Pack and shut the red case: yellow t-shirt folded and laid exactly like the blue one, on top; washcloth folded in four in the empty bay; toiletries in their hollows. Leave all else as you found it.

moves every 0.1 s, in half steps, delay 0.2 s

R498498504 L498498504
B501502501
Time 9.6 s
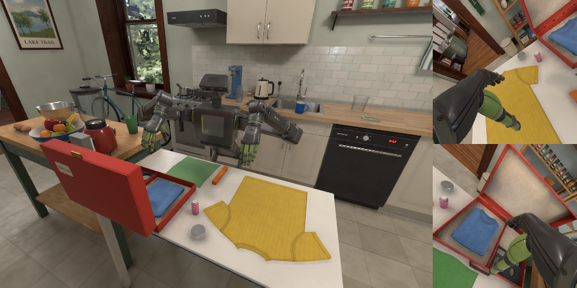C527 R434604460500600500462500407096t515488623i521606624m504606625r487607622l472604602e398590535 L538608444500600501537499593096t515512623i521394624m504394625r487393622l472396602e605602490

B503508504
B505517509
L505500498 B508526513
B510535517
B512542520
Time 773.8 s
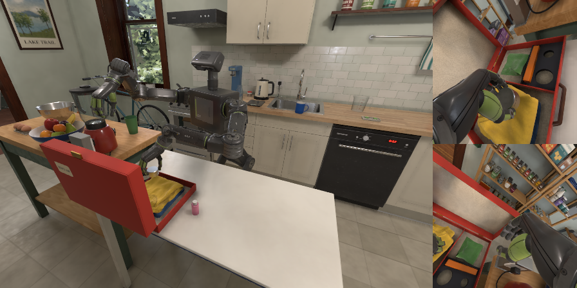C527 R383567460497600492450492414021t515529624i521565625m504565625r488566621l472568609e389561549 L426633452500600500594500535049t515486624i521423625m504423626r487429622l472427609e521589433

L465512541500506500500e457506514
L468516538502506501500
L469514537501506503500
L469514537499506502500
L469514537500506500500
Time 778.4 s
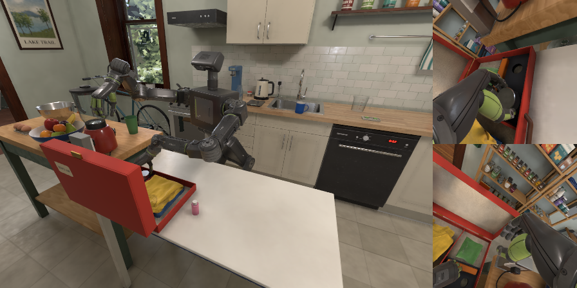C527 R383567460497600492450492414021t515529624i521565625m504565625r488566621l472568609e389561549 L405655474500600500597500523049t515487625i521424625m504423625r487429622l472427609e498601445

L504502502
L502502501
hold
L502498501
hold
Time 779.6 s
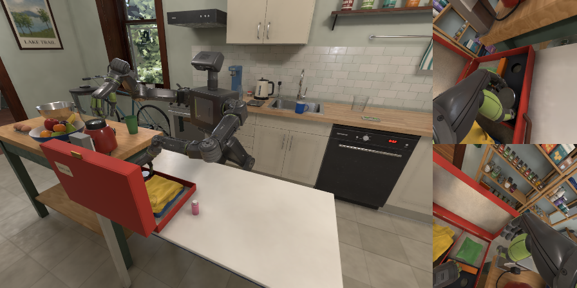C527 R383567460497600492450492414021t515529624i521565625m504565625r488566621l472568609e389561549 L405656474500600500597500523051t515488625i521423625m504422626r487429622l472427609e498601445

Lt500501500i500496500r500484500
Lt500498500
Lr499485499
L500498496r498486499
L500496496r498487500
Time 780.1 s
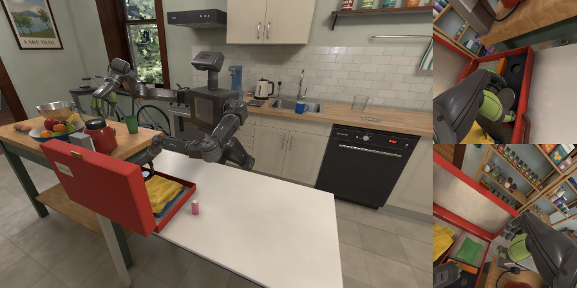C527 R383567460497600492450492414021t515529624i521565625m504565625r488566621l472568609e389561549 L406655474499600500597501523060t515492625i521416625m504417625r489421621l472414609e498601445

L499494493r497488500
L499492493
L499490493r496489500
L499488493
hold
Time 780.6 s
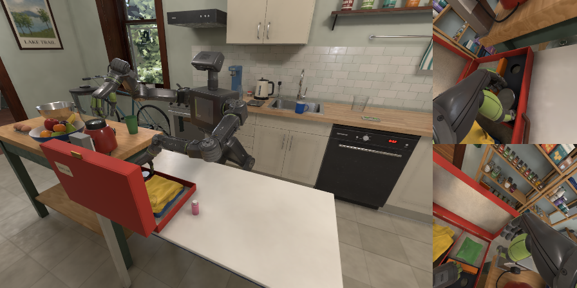C527 R383567460497600492450492414021t515529624i521565625m504565625r488566621l472568609e389561549 L406655475500600500597500523059t516490625i521416625m504416625r489417621l472414609e498601445

Lr496491501
hold
Lr496493501
L501498494
L501488494r497494500
L501476492
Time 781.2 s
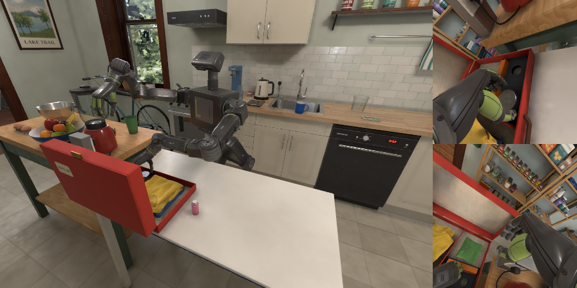C527 R383567460497600492450492414021t515529624i521565625m504565625r488566621l472568609e389561549 L405653475499600500597501523059t516490625i521416625m504416625r488414622l472414609e498600445

L502466501501500498500r502505500
L503464503r503508500
L503464503
L502468501
L502480501
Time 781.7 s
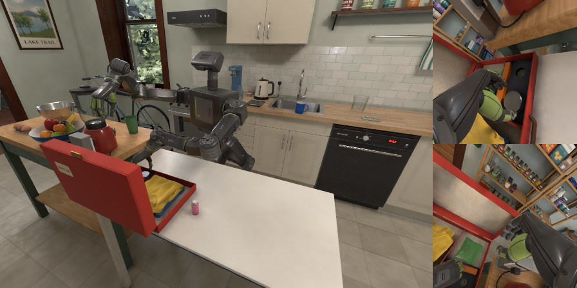C527 R383567460497600492450492414021t515529624i521565625m504565625r488566621l472568609e389561549 L405647474500600500597500523059t515490625i521416625m504416625r487413622l472414609e497597444

hold
hold
hold
L515488491500498500500t500501500r500502500l501501500
L526478481500496500500t500497500i500503500m500502500
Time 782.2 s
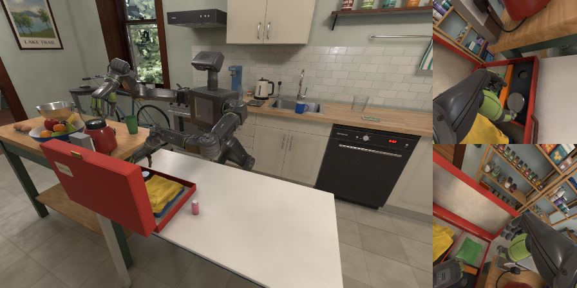C527 R383567460497600492450492414021t515529624i521565625m504565625r488566621l472568609e389561549 L405643474500600500597500523059t515490625i521416625m504416625r488416622l472414609e497595443

L531474474499496502500t500499500i500501500m500501500r500501500l500501500
L532474477500496500500t500496500i500503500m500502500e530480481
L532474477500496500500t499500500i500499500m500500499
L533476475500494500500m500500499
L546484464500492500500i500499500m500499500
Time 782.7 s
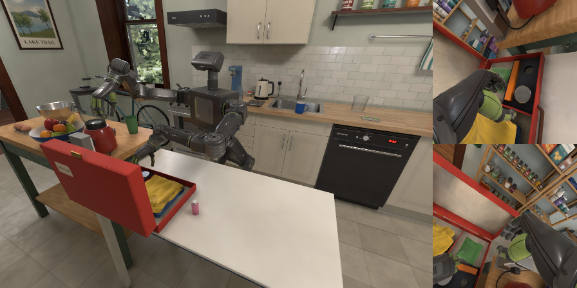C527 R383567460497600492450492414021t515529624i521565625m504565625r488566621l472568609e389561549 L412638468500600500596500526055t516488625i521419625m504418625r488417622l472415609e503592440

L563492451500492500500
L572496446501490498500
L572496446500490500500
L570494445500490500500e578490486
L570494445500490500500e578488491
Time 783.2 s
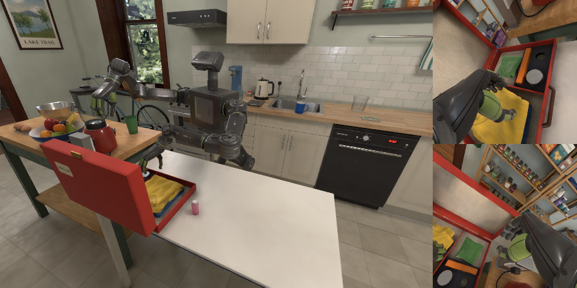C527 R383567460497600492450492414021t515529624i521565625m504565625r488566621l472568609e389561549 L427635457500600500594500534056t515488625i521418625m504417625r488417622l472415609e518590434

L570494445501490498500e577484494
L572496446501490498500
L572496446498488499500
L571496448498488499500
L569494447500490500500
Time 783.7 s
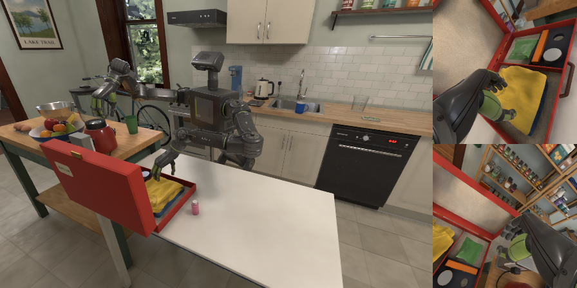C527 R383567460497600492450492414021t515529624i521565625m504565625r488566621l472568609e389561549 L446634442500600500590500543056t515488625i521418625m504417625r488417622l472415609e541587432

L570494445500490500500
L569494447500490500500
L566496448501490498500
L556500457499490497500
L545506467498492499500
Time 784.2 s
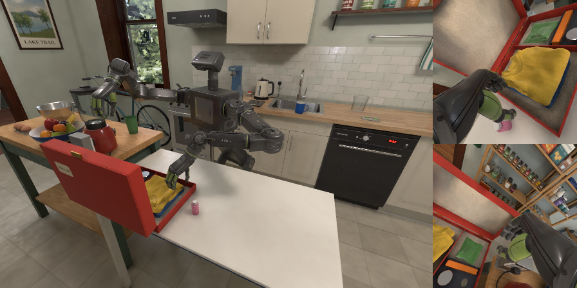C527 R383567460497600492450492414021t515529624i521565625m504565625r488566621l472568609e389561549 L465633427500600500586500552056t515488625i521418625m504417625r488417622l472415609e561584436

L539508471500494500500
L540508469500494500500
L540510469500494500500
L537510475500494500500
L523516486
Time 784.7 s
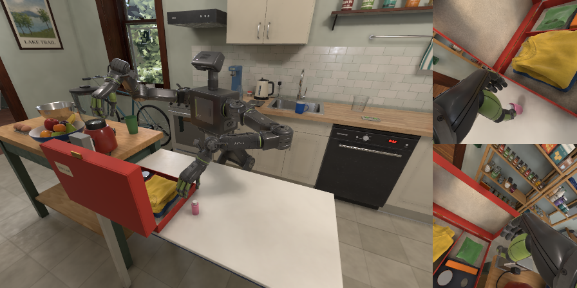C527 R383567460497600492450492414021t515529624i521565625m504565625r488566621l472568609e389561549 L478636417500600500582500557056t515488625i521418625m504417625r488417622l472415609e572582441

L508524497
L499528502
L498526504
L498514504
L501502503
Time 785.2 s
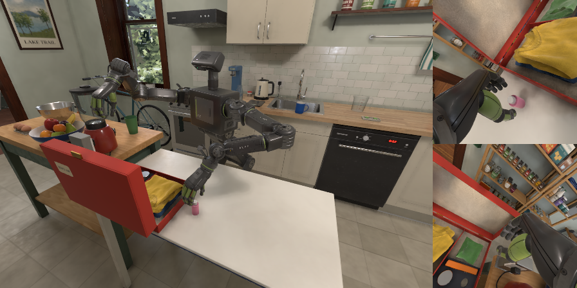C527 R383567460497600492450492414021t515529624i521565625m504565625r488566621l472568609e389561549 L481642414500600501581500559056t515488625i521418625m504417625r488417622l472415609e576582443

L501498503
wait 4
L498498504
hold
hold
hold
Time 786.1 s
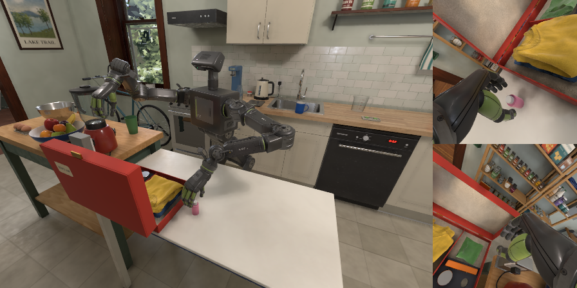C527 R383567460497600492450492414021t515529624i521565625m504565625r488566621l472568609e389561549 L481643414500600500581500559056t515488625i521418625m504417625r488417622l472415609e575583443

L501502503t500496499i500505500m500505500r500505500l500504500
L501506503
L501508503t500496500i500505500m500505500r500505500l500504500
L500510504t500498500i500501500m500501500l500502500
L500512504t500493500i500504500m500502500
L500514504t500498500i500502500m500501500
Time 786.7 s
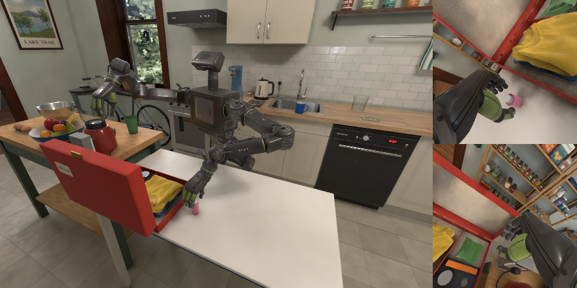C527 R383567460497600492450492414021t515529624i521565625m504565625r488566621l472568609e389561549 L481645414500600500581500559047t515484624i521423625m504422625r488422622l472420609e575583443

L499516502t500493499i500505499m500503499
L499516502t500502500i500499500m500501500
L498516504
L501516503e493500497
Lm500499500
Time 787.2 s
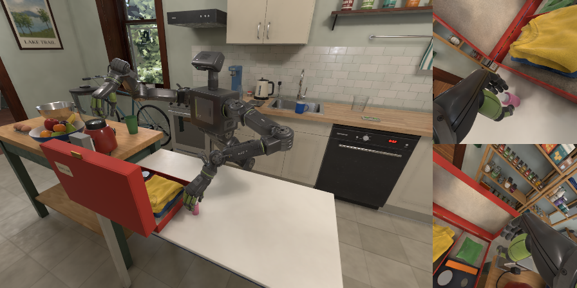C527 R383567460497600492450492414021t515529624i521565625m504565625r488566621l472568609e389561549 L481650414500600500581500559040t515480624i521426625m504425625r488423622l472421609e575585442

hold
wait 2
Lt500495500i500505500m500505500r500505500l500504500
hold
Li500505500m500505500r500505500l500504500
Lt500496500i500505500m500505500r500505500l500504500
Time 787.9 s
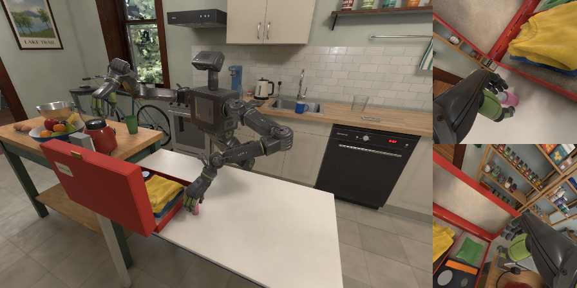C527 R383567460497600492450492414021t515529624i521565625m504565625r488566621l472568609e388561549 L481652414500600500581500559042t515481624i521425625m504425625r488424622l472422609e574585442

Lt500496500i500505500m500505500r500505500l500504500
Lt500496500i500505500m500505500r500505500l500505500
Lt500496500i500505500m500505500r500505500l500505500
Lt500501500i500506500m500499500r500505500l500505500
Lt500496499i500502499m500501499r500505500l501507500
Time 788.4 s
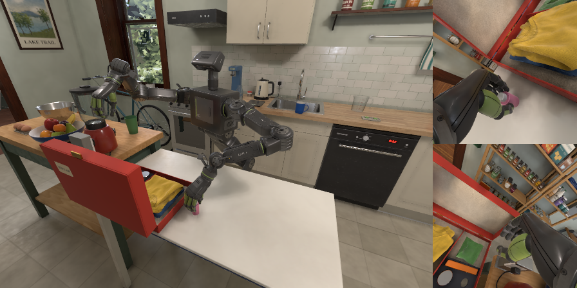C527 R383567460497600492450492414021t515529624i521565625m504565625r488566621l472568609e388561549 L482652414500600500580500559028t515475625i521433626m504432625r488433622l472429609e574585442

Lt501490498i500502499m500502499
hold
Lt500493498
Lt500493498i500504499
hold
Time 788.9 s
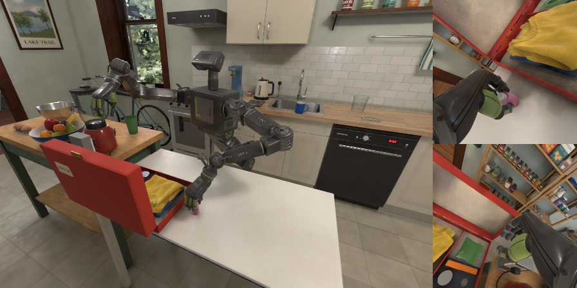C527 R383567460497600492450492414021t515529624i521565625m504565625r488566621l472568609e388561549 L482652414500600500580500559025t515474624i521434626m504433625r488439622l473437609e574585442

hold
Lm500503499
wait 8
L498494504
L499488502
L499484502
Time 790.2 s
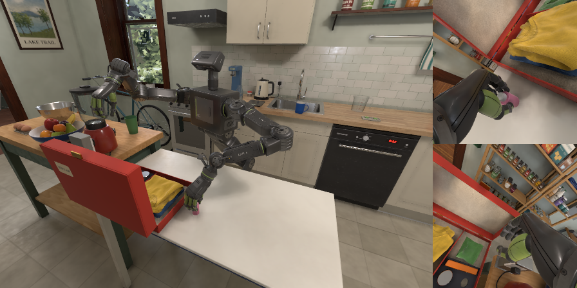C527 R383567460497600492450492414021t515529624i521565625m504565625r488566621l472568609e388561549 L482652414500600500580500559025t515474624i521435625m504433625r488439622l473437609e574585442

L501484503
L501486503
L499484502
L498480504
L500476504
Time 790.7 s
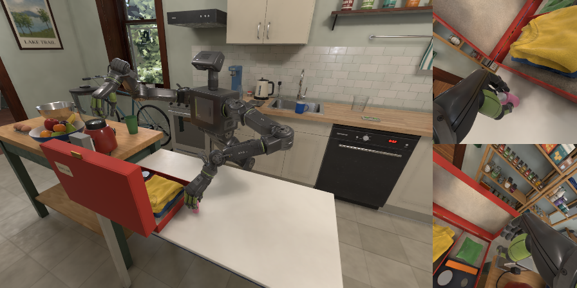C527 R383567460497600492450492414021t515529624i521565625m504565625r488566621l472568609e388561549 L482649414500600500581500559025t515474624i521435625m504433625r488439622l473437609e575584442

L501474503
L499474502
L499474502
L499476502
L501484503
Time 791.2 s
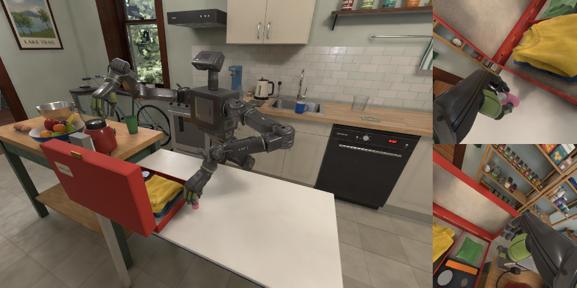C527 R383567460497600492450492414021t515529624i521565625m504565625r488566621l472568609e388561549 L481643414500600500581500559025t515474624i521435625m504433625r488439622l473437609e575583443

hold
hold
hold
L494482508498502499500
L487466514
L485460515500502500500
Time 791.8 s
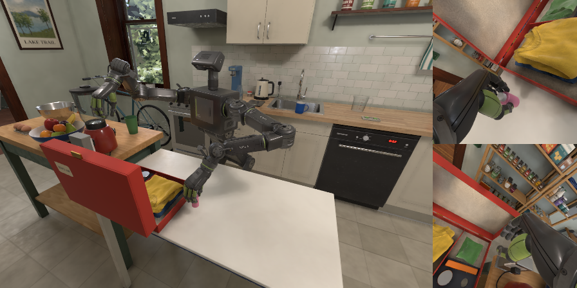C527 R383567460497600492450492414021t515529624i521565625m504565625r488566621l472568609e388561549 L482641414500600500581500559025t515474624i521435625m504433625r488439622l473437609e576582443

L485462515500504500500
L485462515500504500500
L481466518500504500500
L465476530500504500500
L448488543500504500500
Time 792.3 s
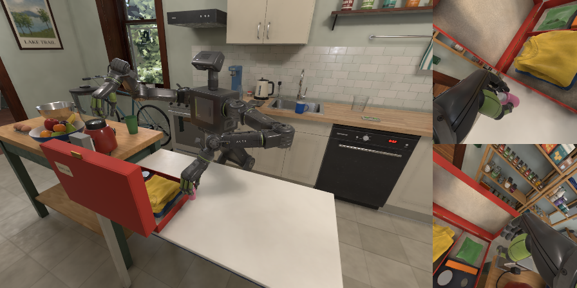C527 R383567460497600492450492414021t515529624i521565625m504565625r488566621l472568609e388561549 L478632417500600500582500557025t515474624i521435625m504433625r488439622l473437609e574581441

L440496548500506500500e443504475
L439498550500506500500
L439496550499506502500
L439496550500506500500
L439496550500504500500
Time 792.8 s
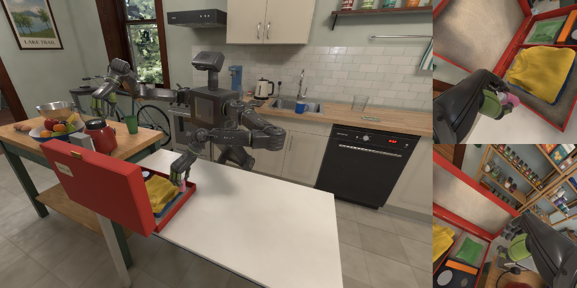C527 R383567460497600492450492414021t515529624i521565625m504565625r488566621l472568609e389561549 L465629427500600500585500553025t515474624i521435625m504433625r488439622l473437609e562582436

L439496550499504502500
L441496551500506500500
L440496548500506500500t500494499m501504498
L440496548500506500500
L439496550499506502500i499504499e426498500
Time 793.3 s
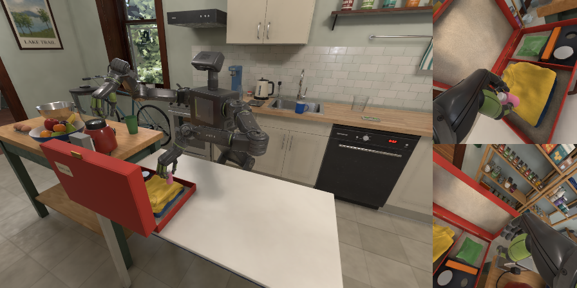C527 R383567460497600492450492414021t515529624i521565625m504565625r488566621l472568609e389561549 L450629438500600500587500549025t515474624i521435625m504433625r488439622l473437609e544585432

L442496549499506502500t500493499m500503499e426496505
L442494549500506500500
L440496548502506501500t500492498
L440498548
L442496549499504502500
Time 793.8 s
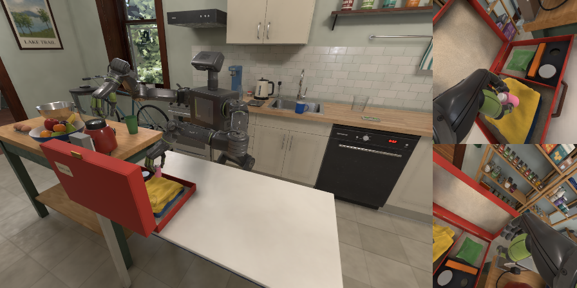C527 R383567460497600492450492414021t515529624i521565625m504565625r488566621l472568609e389561549 L431628452500600500590500544025t515474624i521435625m504433625r488439622l473437609e524586432

L441496551500506500500
L442496549500506500500
L442498547499506502500
L447502540499504502500e442496527
L452508536497504501500
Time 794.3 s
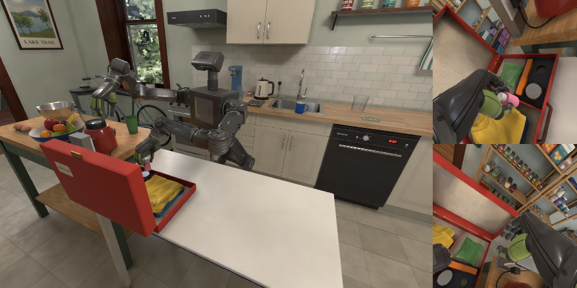C527 R383567460497600492450492414021t515529624i521565625m504565625r488566621l472568609e389561549 L415628465500600500592500539025t515474624i521435625m504433625r488439622l473437609e505587438

L455508533497504501500i500505499m500504499
L456510531499504502500
L456510531499504502500
L456510531499504502500
L455510533499504502500
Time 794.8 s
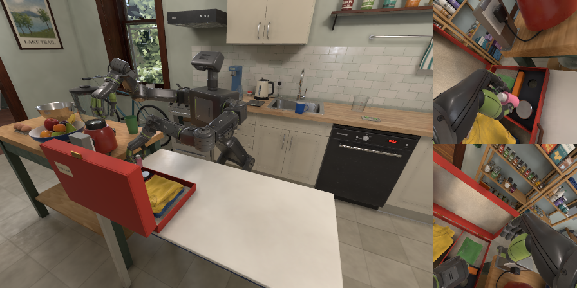C527 R383567460497600492450492414021t515529624i521565625m504565625r488566621l472568609e389561549 L401631474500600499593501536025t515474624i521435625m504433625r488439622l473437609e491588445

L455510533499504502500
L456510531497504501500
L459510528
L477514518499502502500e479502523
L495518507t500491498
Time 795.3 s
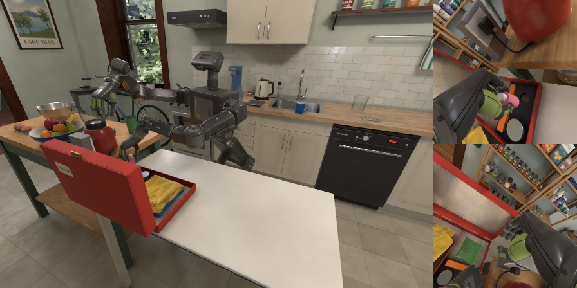C527 R383567460497600492450492414021t515529624i521565625m504565625r488566621l472568609e389561549 L388634482499600498595501532025t515474624i521435625m504433625r488439622l473437609e479589455

L503520499t500490498i499505498
L504522500t500489498i499506498m500505499r500501500
L503520499
L502520501
L504522502
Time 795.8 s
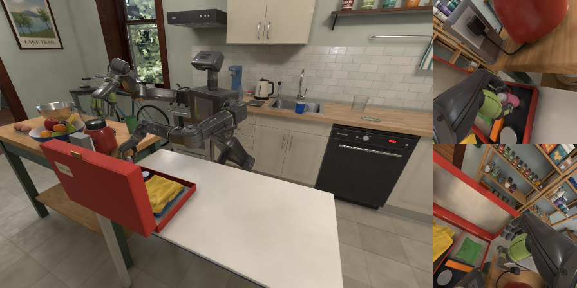C527 R383567460497600492450492414021t515529624i521565625m504565625r488566621l472568609e389561549 L384640484499600498595502531025t515474624i521435625m504433625r488439622l473437609e477592458

L504520502
hold
L502502501
hold
hold
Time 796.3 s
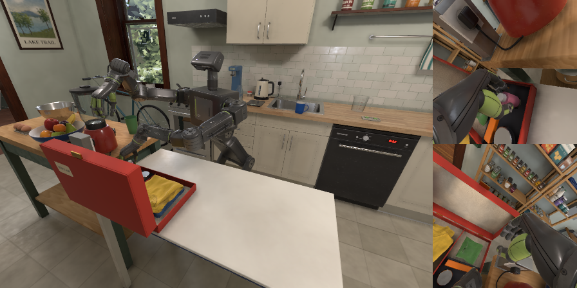C527 R383567460497600492450492414021t515529624i521565625m504565625r488566621l472568609e389561549 L384645484499600498595502531025t515474624i520435625m504433625r488440622l473437609e477595459

hold
hold
L504496500
L505496498
hold
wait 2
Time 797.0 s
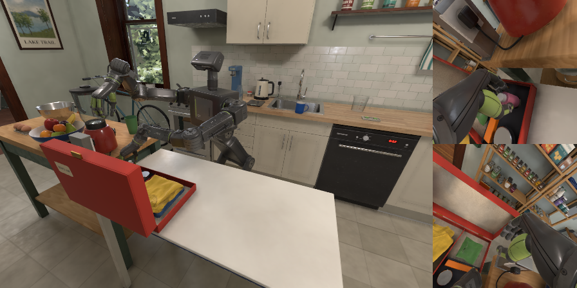C527 R383567460497600492450492414021t515529624i521565625m504565625r488566621l472568609e389561549 L384645484499600498595502531025t515474624i520435625m504433625r488440622l473437609e477595459

L504500500
L504502500
L502504501
L502504501
L504504502
L504504500
L503502499
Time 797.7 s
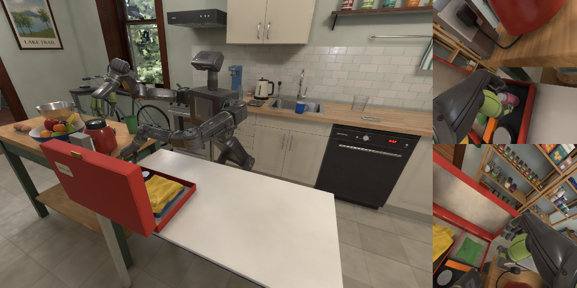C527 R383567460497600492450492414021t515529624i521565625m504565625r488566621l472568609e389561549 L384647484499600498595502531025t515474624i520435625m504433625r488440622l473437609e478595459

L503502499
hold
hold
hold
L502500501
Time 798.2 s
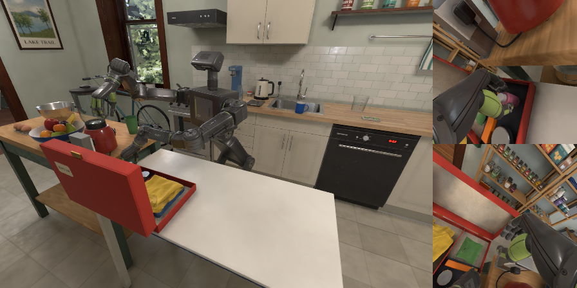C527 R383567460497600492450492414021t515529624i521565625m504565625r488566621l472568609e389561549 L384648484499600498595502531025t515474624i520435625m504433625r488440622l473437609e478596459

L502502501
L502504501
L504504500
L504504500
L503504499
L502504501
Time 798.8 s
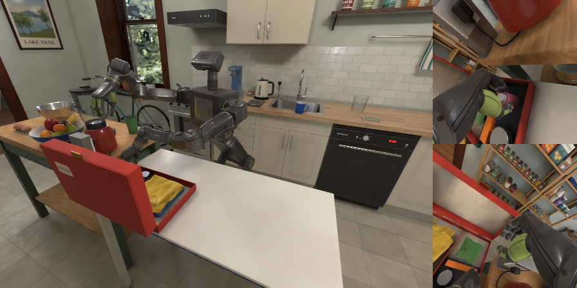C527 R383567460497600492450492414021t515529624i521565625m504565625r488566621l472568609e389561549 L385649484499600498595502531025t515474624i520435625m504433625r488440622l473437609e478597459

L502502501
L504500502
hold
hold
Lm501506498
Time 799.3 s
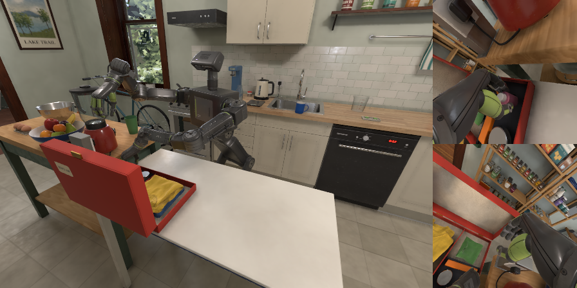C527 R383567460497600492450492414021t515529624i521565625m504565625r488566621l472568609e389561549 L384650484499600498595502531024t515474624i520435625m504433625r488440622l473437609e478598459

Lt500492498i500504499m500504498
Lt500497500i500501500m500501500
L503498499t500501500i500499500m500499500r500499500l500499500
Lt500503500i500497500m500497500r500496500l500496500
Lt500505500i500495500m500495500r500494500l500494500
L502498501t500510500i500488500m500489500r500487500l499485500
Lt500508500i500491500m500492500r500489500l500487500
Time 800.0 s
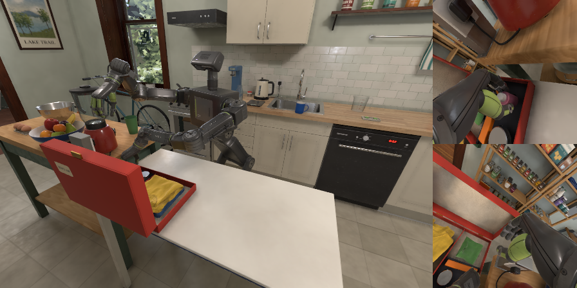C527 R383567460497600492450492414021t515529624i521565625m504565625r488566621l472568609e389561549 L384650484499600498595502531029t515476624i521433625m504431625r488438622l473435610e478598459

Lt500504500m500496500r500489500
hold
hold
hold
L502486501
